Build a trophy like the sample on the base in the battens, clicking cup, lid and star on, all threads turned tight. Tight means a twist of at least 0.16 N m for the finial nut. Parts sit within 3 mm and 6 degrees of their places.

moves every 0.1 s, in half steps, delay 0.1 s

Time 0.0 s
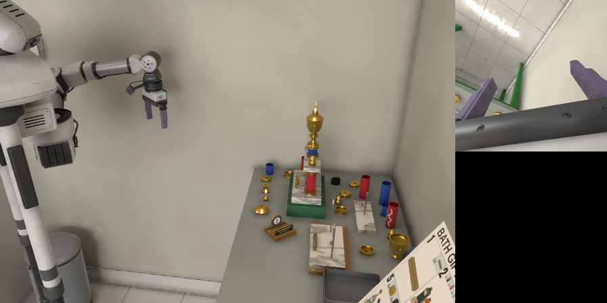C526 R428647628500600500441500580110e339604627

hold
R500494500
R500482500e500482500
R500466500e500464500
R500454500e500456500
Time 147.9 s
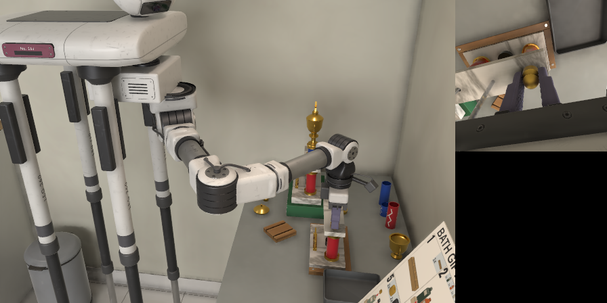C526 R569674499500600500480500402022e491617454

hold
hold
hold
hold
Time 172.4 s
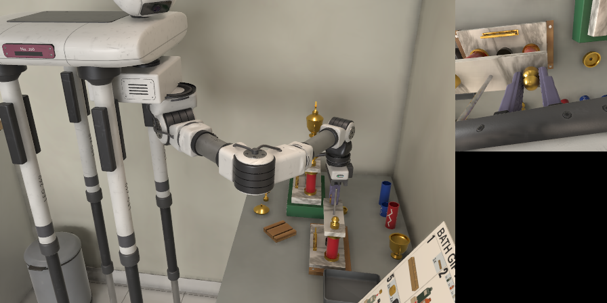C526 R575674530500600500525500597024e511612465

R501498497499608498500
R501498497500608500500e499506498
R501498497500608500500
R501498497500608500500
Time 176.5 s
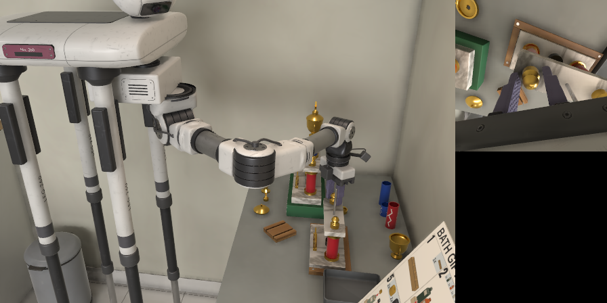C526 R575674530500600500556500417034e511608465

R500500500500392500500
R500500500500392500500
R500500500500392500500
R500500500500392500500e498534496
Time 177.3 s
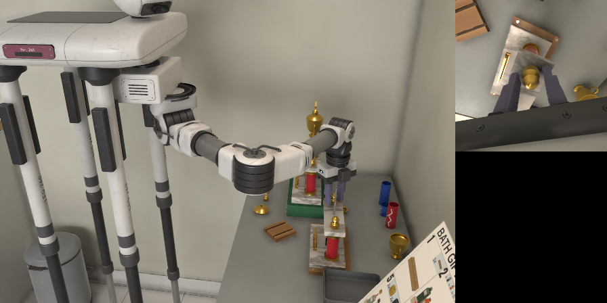C526 R575674530500600500579500561034e511612465

R500500500500392500500
R500500500501392502500e499504498
R500500500500392500500
R500500500500392500500
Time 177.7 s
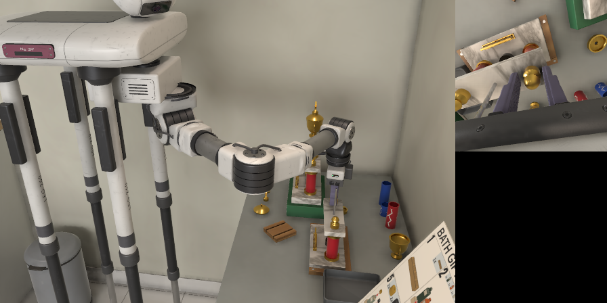C526 R575674530500600500520500598034e511612465

R500500500500400500500
R500500500500438500500
hold
hold
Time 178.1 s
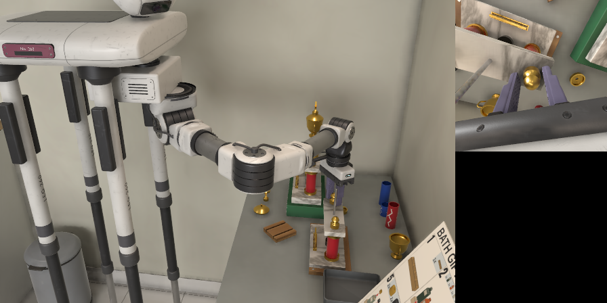C526 R575674530500600500462500593034e511611465

R500500500500500500479
hold
hold
hold
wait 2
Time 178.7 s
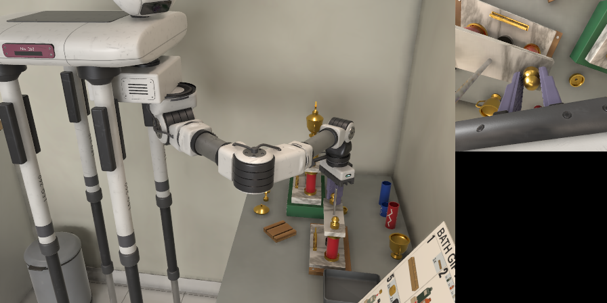C526 R575674530500600501462499593023e511611465

hold
hold
R502500499500546500500
R502500499500590500500e503504501
R502500499500606500500
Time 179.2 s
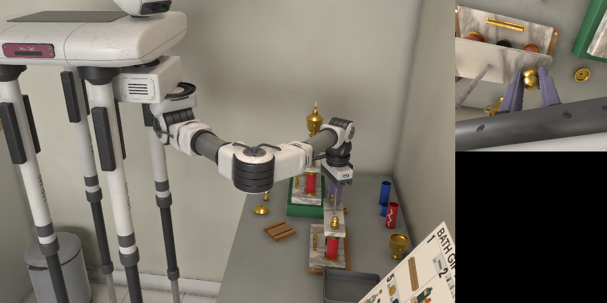C526 R575674530500600500494500600023e511612465

R502500499500608500500
R501500497500610500500
R501500497500610500500e502504499
R501500497500610500500
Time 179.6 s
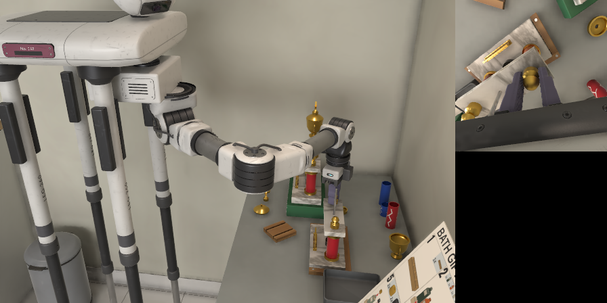C526 R575674530500600500569500573023e511612465

R501500497500610500500
R501500497499608498500
R501500497497608499500e502504499
R499500498500610500500
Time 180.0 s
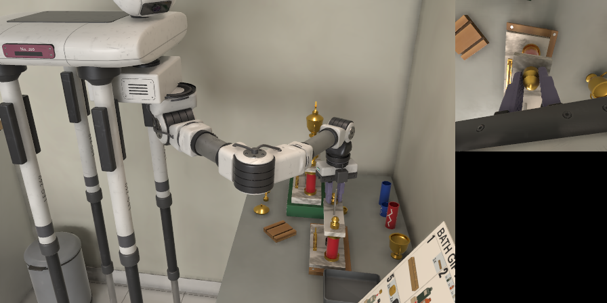C526 R575674530500600500600500500023e511612465

R499500498500610500500
R499500498500608500500
R499500498500608500500
R499500498500610500500
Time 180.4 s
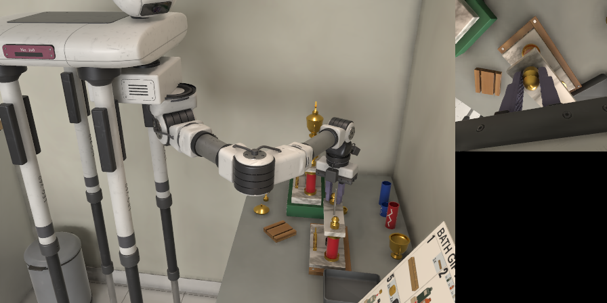C526 R575674530500600501568500427023e511612465

R499500498498610501500
R499500498498608501500
R499500498500606500500
R497500499500608500500
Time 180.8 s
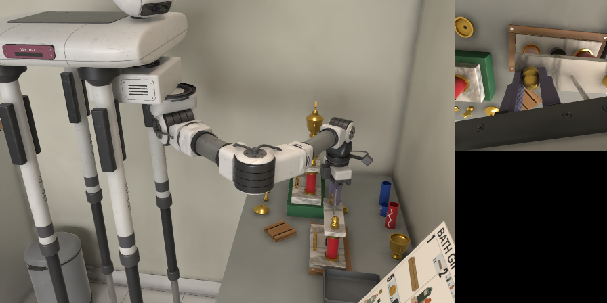C526 R575674530500600500493500400023e511612465

R497500499500608500500
R499500498500608500500
R499500498500608500500
R499500498500608500500
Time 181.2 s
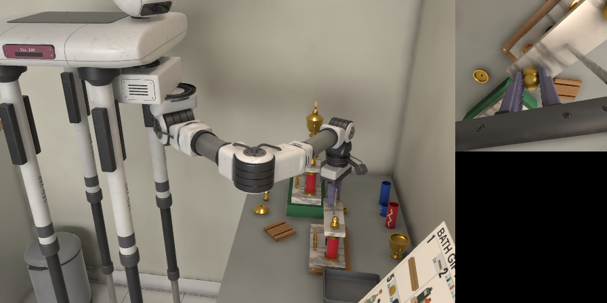C526 R575674530500600500422500437022e511611465

R499500498500608500500
R499500498500608500500
R499500498500600500512
R499500498500562500500
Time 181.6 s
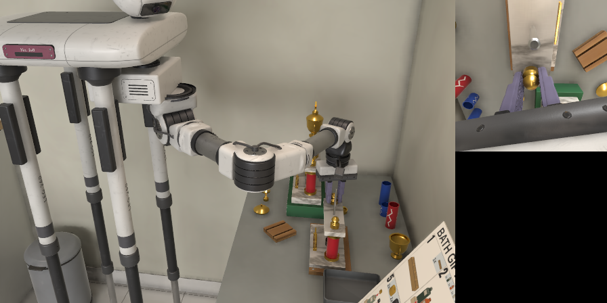C526 R575674530500600500400500502022e511610465

R499500498500522500500
hold
hold
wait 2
R501500502500454500500
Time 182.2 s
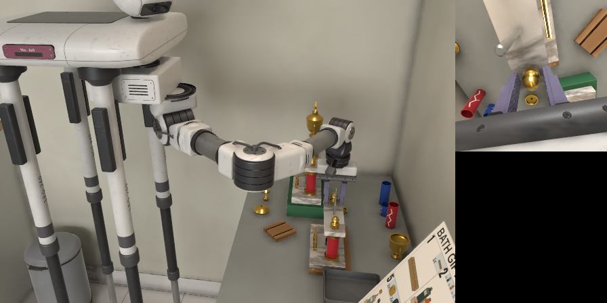C526 R575674529500600500402500521034e511610465

R500500500500410500500
R500500500500394500500
R500500500500392500500
R500500500500392500500
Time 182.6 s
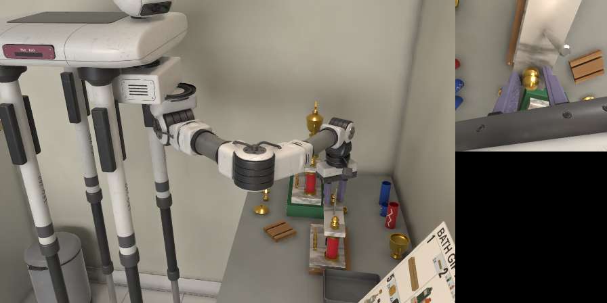C526 R575674530500600500414500449034e511610465

R500500500500392500500
R500500500500392500500
R500500500500392500500
R500500500500392500500
